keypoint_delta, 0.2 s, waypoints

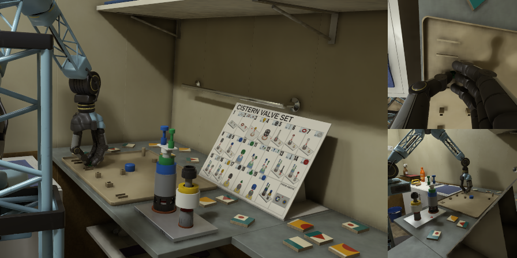R -352 416 1435, 6 100 4, 79 -7 61, 3, tips 0 -11 176, 30 7 177, 0 15 179, -30 7 176. Base. Camera 447, 1 19 98, 100 -6 0

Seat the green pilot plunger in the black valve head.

R511480490501499503495500497t500507497i500500500m500491497r500501500 B500500500
